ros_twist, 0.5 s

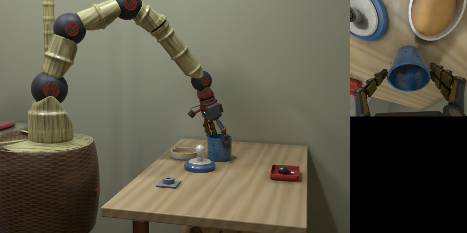R 647 292 944, 29 14 -95, -43 90 0, 121. Camera 635 -1709 1404, -9 98 -17, 100 9 0

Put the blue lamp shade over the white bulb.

twist: {linear: {x: 0.001, y: 0.002, z: -0.003}, angular: {x: 0.00, y: 0.00, z: 0.00}}
gripper: {position: 0.093}
